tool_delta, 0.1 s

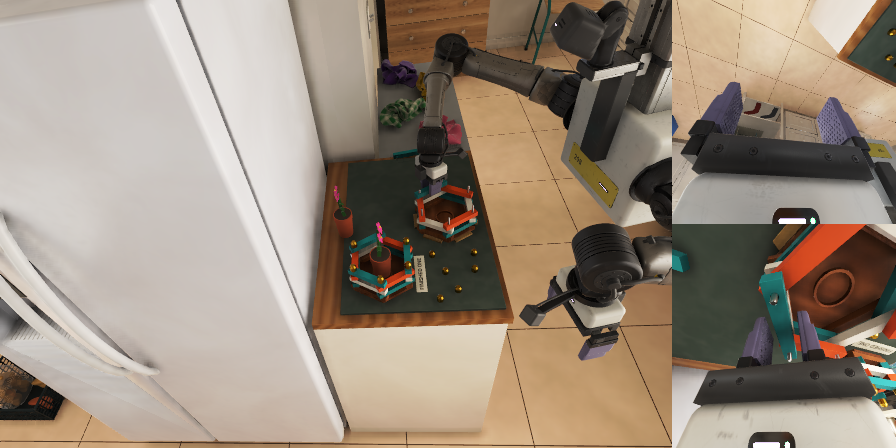R 156 936 1028, 0 100 0, 45 0 -89, 33. L 295 689 381, 0 100 0, -15 0 99, 94. Base. Camera 1036, -11 71 69, 99 15 0

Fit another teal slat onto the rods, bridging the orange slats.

R500500496500500500500
